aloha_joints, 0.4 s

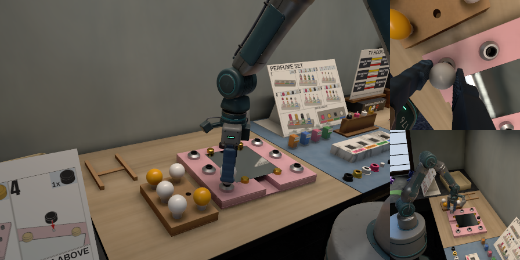R joints -21 27 122 0 31 145, 446 158 76, -1 0 -100, 82 -57 -1, 43. Torso joints 114. Base. Camera -196 572 514, 83 -40 -39, -42 -91 4
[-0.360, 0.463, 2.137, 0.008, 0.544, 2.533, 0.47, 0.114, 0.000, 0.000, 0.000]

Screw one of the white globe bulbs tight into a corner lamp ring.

[-0.352, 0.448, 2.163, 0.006, 0.523, 2.912, 0.37, 0.114, 0.000, 0.000, 0.000]
